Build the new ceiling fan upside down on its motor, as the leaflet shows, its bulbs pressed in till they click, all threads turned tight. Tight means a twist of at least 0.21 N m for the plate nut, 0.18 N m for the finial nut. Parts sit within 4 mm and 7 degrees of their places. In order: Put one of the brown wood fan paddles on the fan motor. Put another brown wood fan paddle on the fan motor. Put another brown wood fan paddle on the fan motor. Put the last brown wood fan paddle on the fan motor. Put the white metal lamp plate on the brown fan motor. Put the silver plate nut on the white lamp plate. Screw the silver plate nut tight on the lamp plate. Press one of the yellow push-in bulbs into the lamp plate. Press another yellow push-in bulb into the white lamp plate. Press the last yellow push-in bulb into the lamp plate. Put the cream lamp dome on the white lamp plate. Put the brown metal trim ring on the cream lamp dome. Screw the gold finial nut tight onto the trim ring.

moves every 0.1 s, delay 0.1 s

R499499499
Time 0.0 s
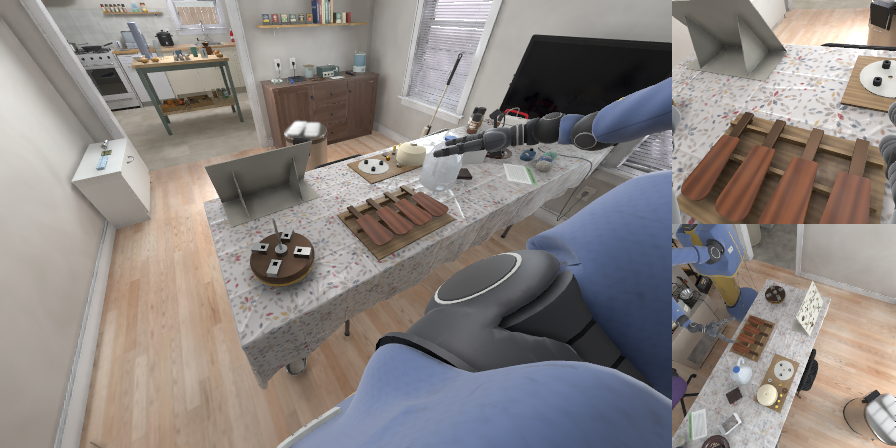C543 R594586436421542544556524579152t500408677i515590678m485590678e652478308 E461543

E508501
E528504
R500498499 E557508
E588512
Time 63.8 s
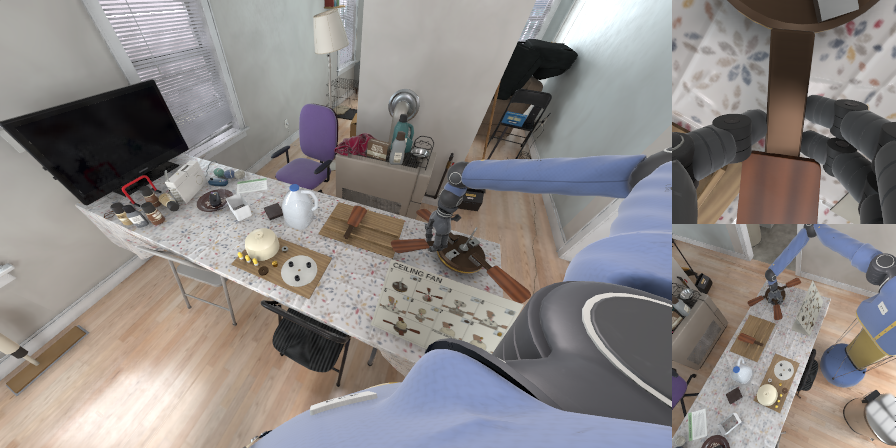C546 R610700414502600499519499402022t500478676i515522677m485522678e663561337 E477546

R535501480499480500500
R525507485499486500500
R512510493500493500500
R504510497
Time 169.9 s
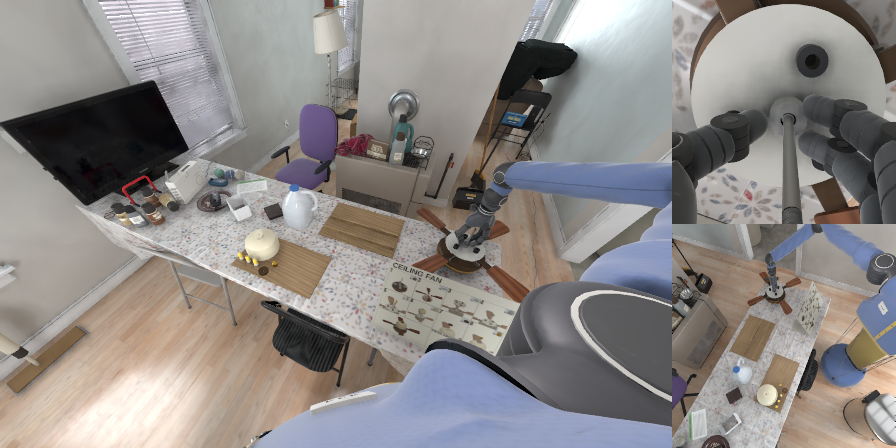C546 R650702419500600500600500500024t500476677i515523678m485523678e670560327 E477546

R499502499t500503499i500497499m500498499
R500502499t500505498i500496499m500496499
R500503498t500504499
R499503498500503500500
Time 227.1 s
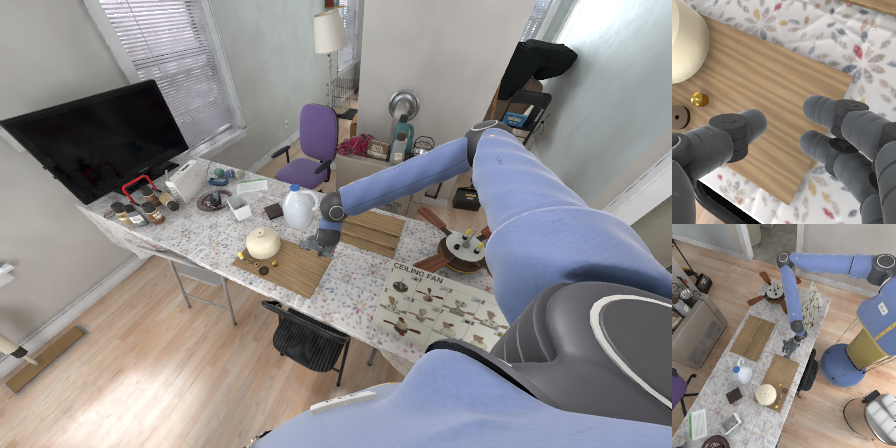C546 R476688396476585546596527501026t500475676i515524678m485524678e596570387 E477546

R448511503499495501500
R448510504500496501500
R448510504500496501500
R447511505501496501500
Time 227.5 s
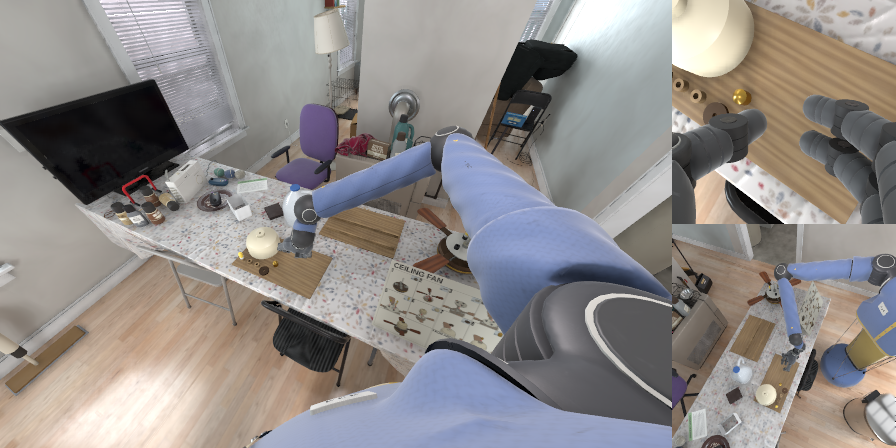C546 R453693398472586543596528506026t500475676i515524678m485524678e576575391 E477546

R447511505502497500500e452511503
R448511505503497498500e446508502
R447510505504497497500
R448511505505498495500
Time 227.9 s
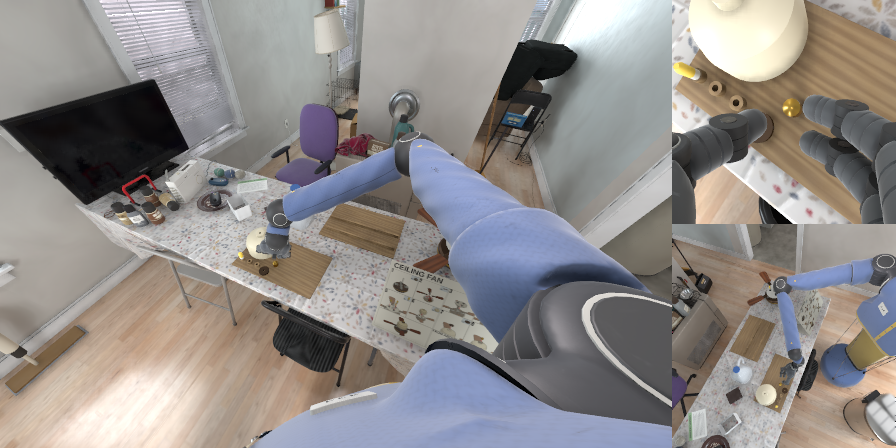C546 R430698401472585544596526512026t500475676i515524678m485524678e554579392 E477546

R448511505506499494500
R447511505507499493500
R446511506508500492500
R447511506508500492500
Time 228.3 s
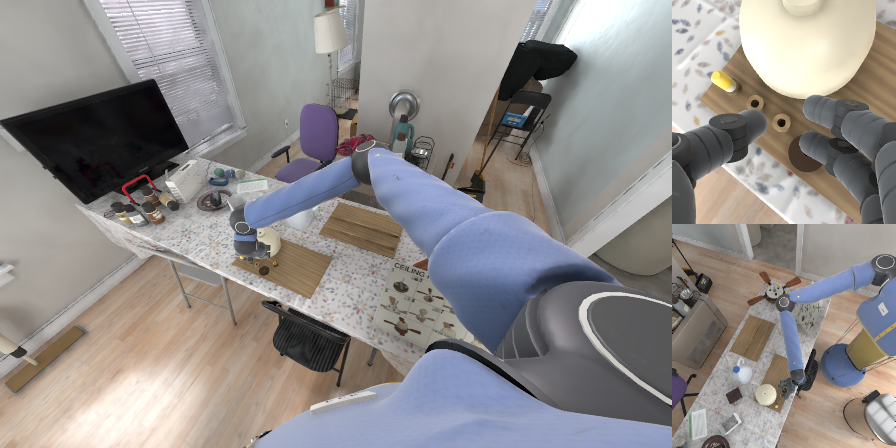C546 R407704404479584551598515516026t500475676i515524678m485524678e525584389 E477546

R449512505508500492500
R457513504508500492500
R467513503506500494500
R482512502504500497500
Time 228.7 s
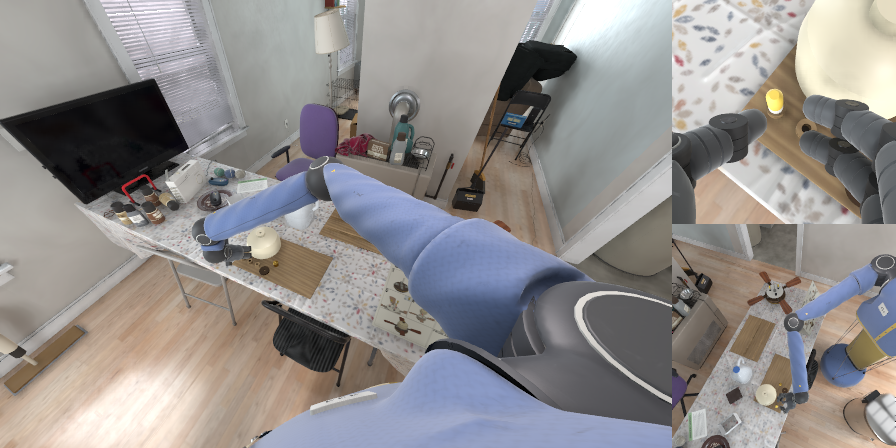C546 R387710407488580559599502517026t500475676i515524678m485524678e495589377 E477546

R495511501
R501506501
R501501499
hold
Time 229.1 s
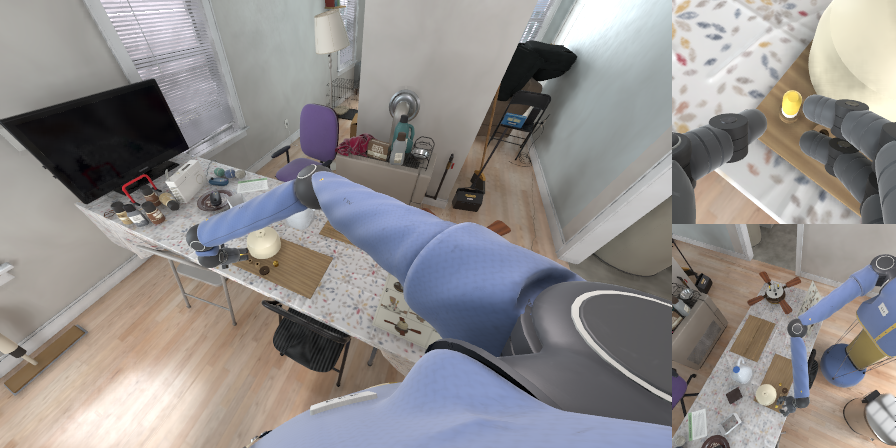C546 R384714408490579561599500517026t500475676i515524678m485524678e488592373 E477546

hold
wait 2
R501499500
hold
hold
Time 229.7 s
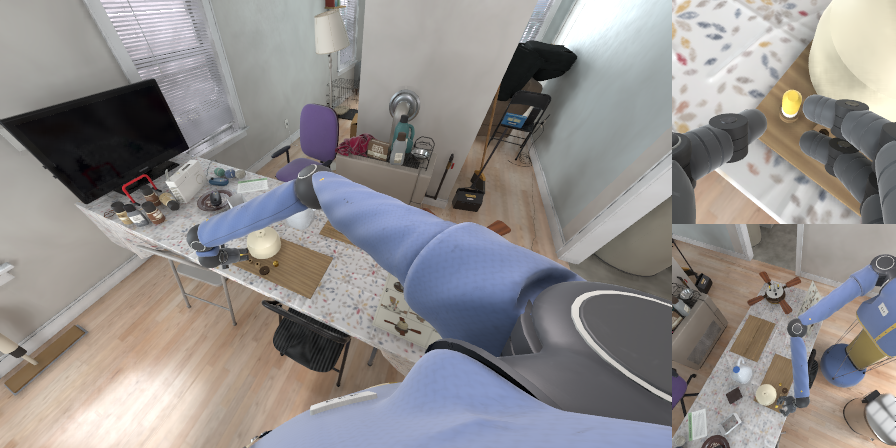C546 R384714407490579561599500517026t500475676i515524678m485524678e488592373 E477546

hold
R499503502
R499508507
R499513511
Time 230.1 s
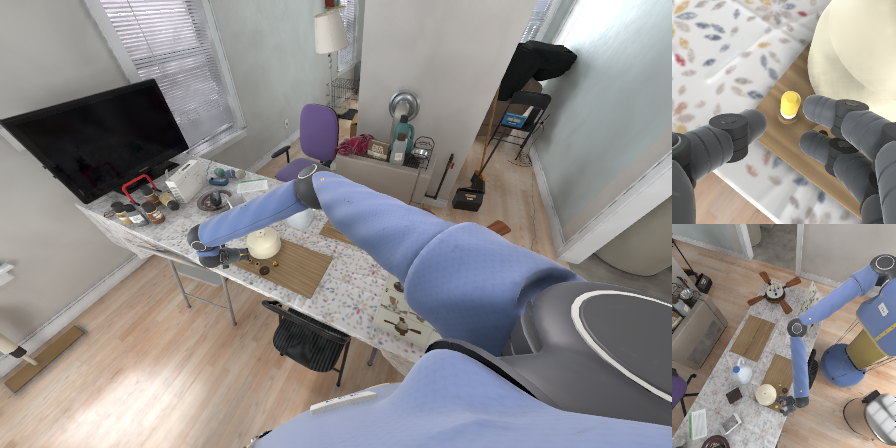C546 R384715408490579561599500517026t500475676i515524678m485524678e488593373 E477546

R499515514
R499514511
R499510508
R499504503
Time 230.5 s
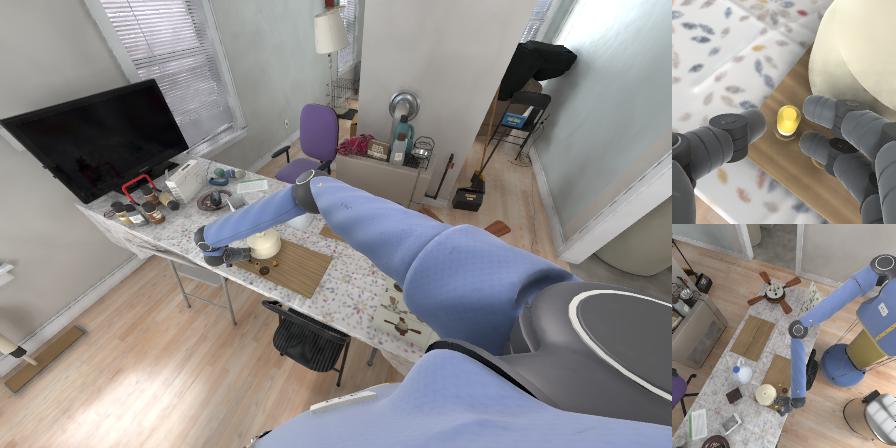C546 R384721414490579561599500516026t500475676i515524678m485524678e487596371 E477546

hold
R500498499
Rt500503500i500496500m500495500
Rt500504500i500495500
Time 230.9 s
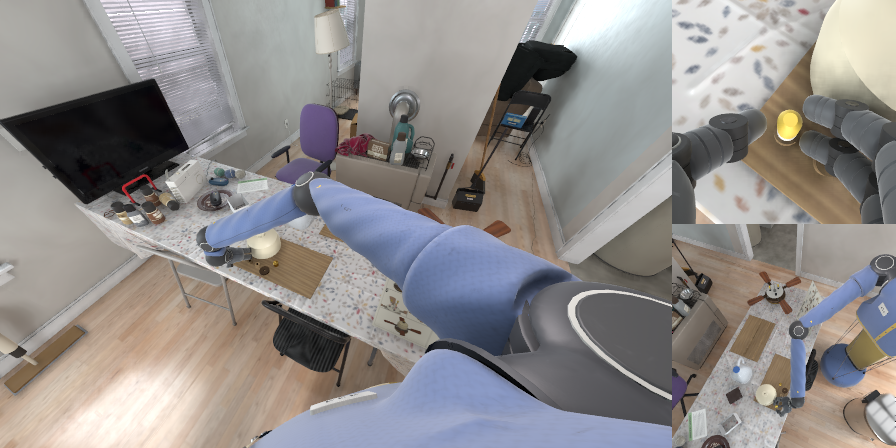C546 R383723415490579561599500517026t500475676i515524678m485524678e486596371 E477546

Rt500504500i500495500m500494500
Rt500504500i500495500m500494500
Rt500504500i500495500m500494500
Rt500504501i500495500m500499500
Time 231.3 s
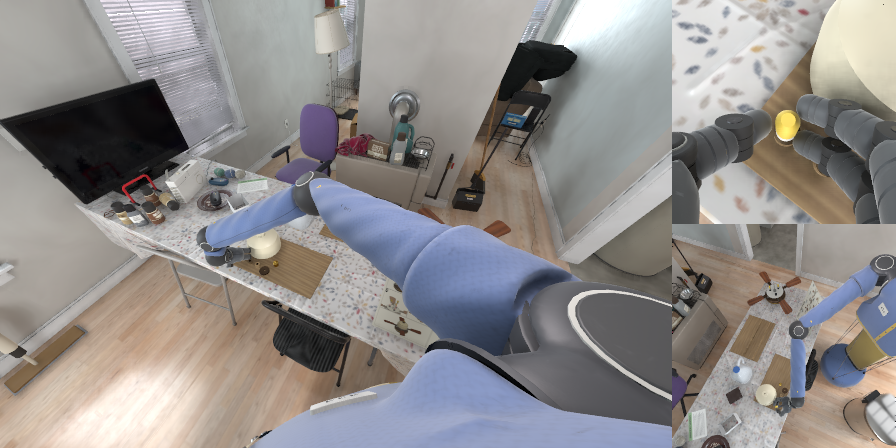C546 R383723415490579561599500517016t500480676i515518678m485518678e486596371 E477546

Rt500504500i500495500
Rt500499500i500498500
Rt500503498i500497498m500494498
Rt500507497i500495497m500491497
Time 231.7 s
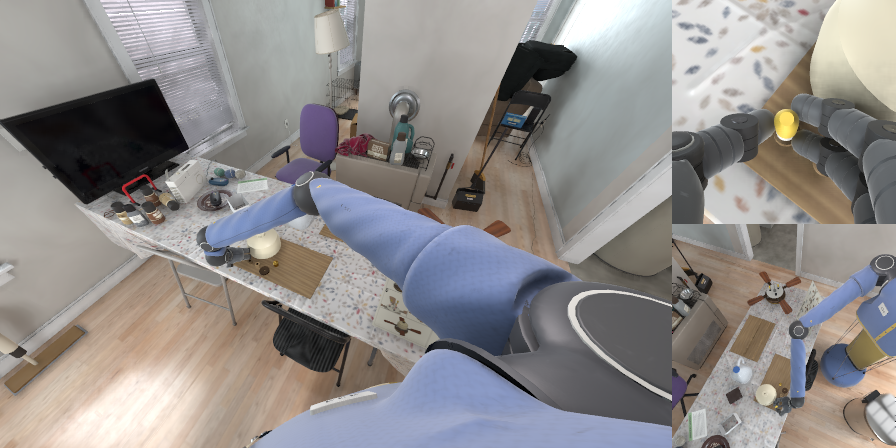C546 R383723415490579561599500517011t500482677i515515679m485518679e486596371 E477546

Ri500496498
R499494499m500493498
R499489499i500496499
R500487499
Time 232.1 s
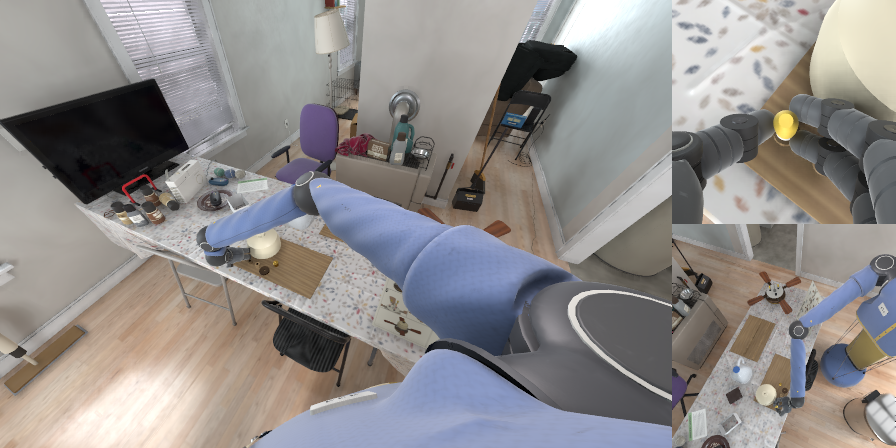C546 R383722415490579561599500517009t500483676i515513678m485516678e486596371 E477546

R500488499t500508497i500495498m500492497
R500493499i500494498
Rt500509497m500492497
R499499498
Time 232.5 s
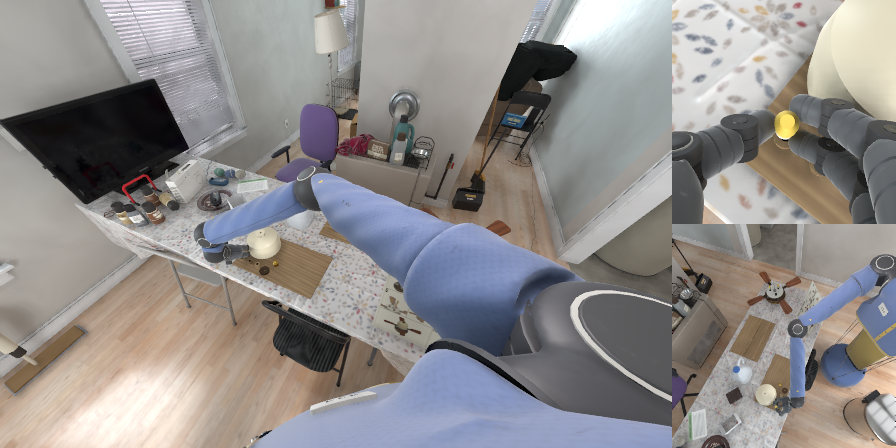C546 R383718415490579561599500517009t500483676i515513678m485515678e487593372 E477546

R499498498
hold
hold
R500493499
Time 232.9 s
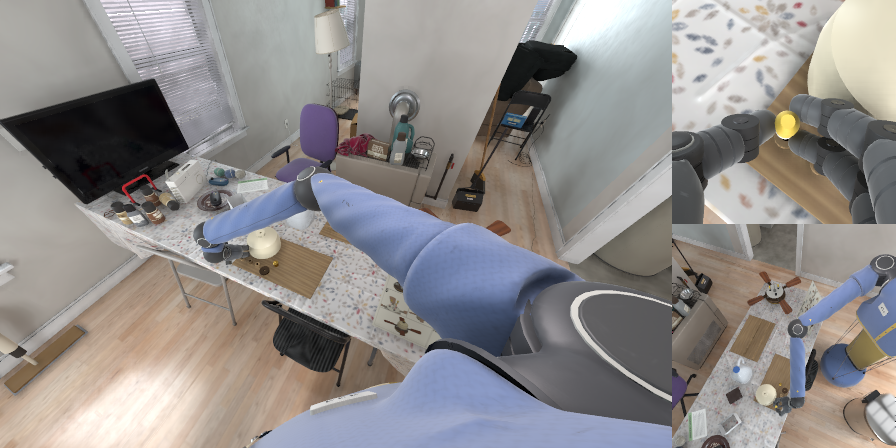C546 R383718415490579561599500517008t500484676i515513678m485515678e487593372 E477546

R501486499
R504476499
R509468499500501500500
R522467499499503500500i500493497
